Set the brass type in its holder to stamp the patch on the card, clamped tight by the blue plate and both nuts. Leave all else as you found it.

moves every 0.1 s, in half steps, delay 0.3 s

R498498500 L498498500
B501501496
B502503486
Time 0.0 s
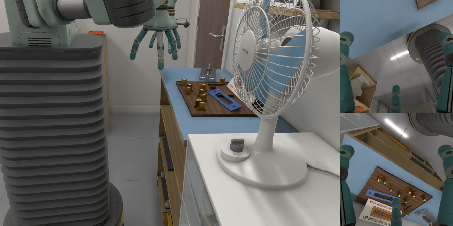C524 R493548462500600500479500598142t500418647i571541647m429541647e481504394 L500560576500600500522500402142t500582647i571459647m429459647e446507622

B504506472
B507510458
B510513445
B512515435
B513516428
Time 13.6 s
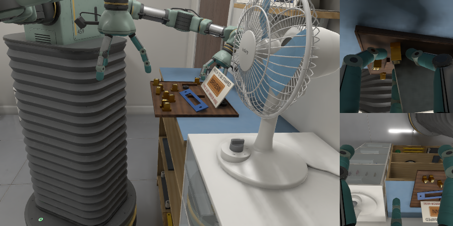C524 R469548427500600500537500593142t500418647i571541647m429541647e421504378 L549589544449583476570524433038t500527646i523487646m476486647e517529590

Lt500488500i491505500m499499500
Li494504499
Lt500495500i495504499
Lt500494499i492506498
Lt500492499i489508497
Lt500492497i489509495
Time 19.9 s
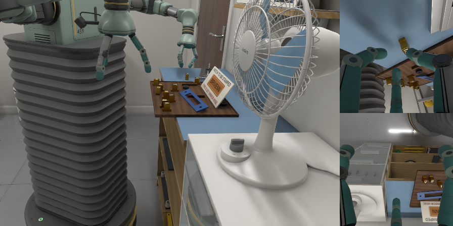C524 R469548428500600500537500593142t500418647i571541647m429541647e421504378 L522581583495594466600502491039t500528647i523487646m476486647e470515647

L476488511530554490500
L483492508521536495500
L489494504512520498500
hold
hold
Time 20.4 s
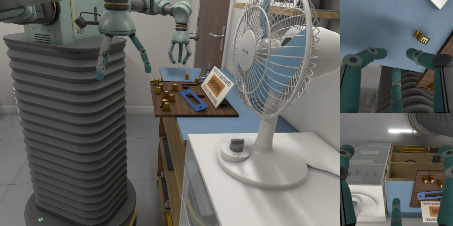C524 R469548427500600500536500593142t500418647i571541647m429541647e421504378 L516578587500600496579498439039t500528647i523487646m476486647e473517646

hold
hold
B503496499
B508489496
B514480494
B520473491
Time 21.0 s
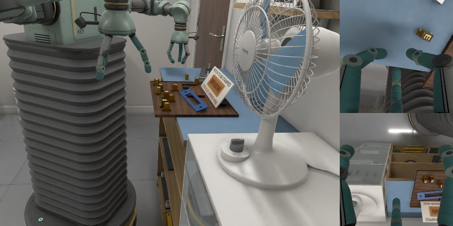C524 R469548427500600500536500593142t500418647i571541647m429541647e421504378 L515578588500600500575500434039t500528647i523487646m476486647e474518645

B526465489
L499496494 B531458486
B535452485
B538448484
B540445483
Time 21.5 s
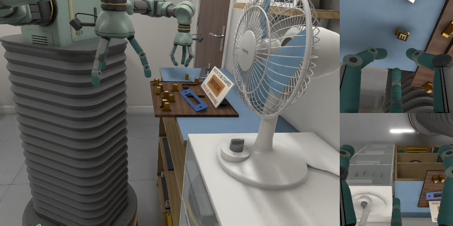C524 R470548413500600500539500592142t500418647i571541647m429541647e421504365 L520578572500600500574500432039t500528647i523487646m476486647e481518630

B542443481
B543441481
B543441481
B542442482
B540445482
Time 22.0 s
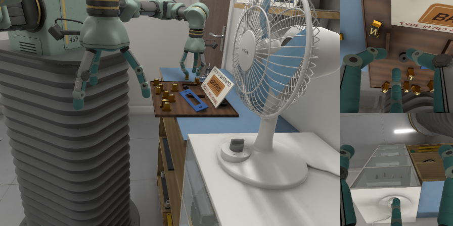C524 R472548377500600500544500590142t500418647i571541647m429541647e420504332 L531578533500600500569500428039t500528647i523487646m476486647e495518594

B537448483
B534453485
B530459487
B525466489
B520473491
